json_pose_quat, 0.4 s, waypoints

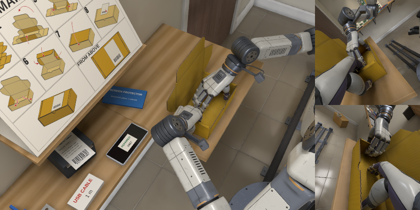R 409 -45 836, 2 3 -100, 44 90 4, 96, tips 16 -11 122, 21 103 125, 4 103 126, -13 104 121, -27 101 104. L 416 90 846, 0 -24 -97, -1 97 -24, 4, tips 15 -39 122, 20 -58 123, 5 -59 123, -12 -60 120, -28 -62 109. Base. Camera 176 699 1809, 32 -52 -79, -85 -53 0
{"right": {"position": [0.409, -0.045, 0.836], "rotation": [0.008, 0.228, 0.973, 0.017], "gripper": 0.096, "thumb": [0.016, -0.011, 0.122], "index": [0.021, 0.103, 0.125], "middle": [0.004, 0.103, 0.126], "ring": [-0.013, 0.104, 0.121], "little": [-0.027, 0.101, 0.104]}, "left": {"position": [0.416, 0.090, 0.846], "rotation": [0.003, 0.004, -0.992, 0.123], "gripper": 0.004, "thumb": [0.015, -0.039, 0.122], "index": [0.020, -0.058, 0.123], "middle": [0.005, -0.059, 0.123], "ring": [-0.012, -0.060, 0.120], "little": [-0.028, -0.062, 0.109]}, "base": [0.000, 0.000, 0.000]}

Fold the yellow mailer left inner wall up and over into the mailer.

{"right": {"position": [0.408, -0.047, 0.825], "rotation": [0.002, 0.229, 0.973, 0.008], "gripper": 0.084, "thumb": [0.017, -0.006, 0.123], "middle": [0.003, 0.103, 0.126], "little": [-0.028, 0.102, 0.103]}, "left": {"position": [0.417, 0.091, 0.852], "rotation": [-0.001, 0.001, -0.977, 0.211], "gripper": 0.000, "thumb": [0.019, -0.067, 0.108], "index": [0.020, -0.043, 0.118], "middle": [0.004, -0.051, 0.121], "ring": [-0.012, -0.059, 0.120], "little": [-0.027, -0.058, 0.109]}}
